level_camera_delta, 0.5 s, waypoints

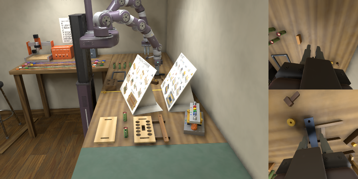R 181 588 1775, -1 100 0, 2 0 -100, 44. L 109 480 2068, 0 100 0, 97 0 -25, 21. Base. Camera 1488, -1 39 92, 100 3 0

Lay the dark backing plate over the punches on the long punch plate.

R499510500500500500472 L500500500499500500500 B500500500
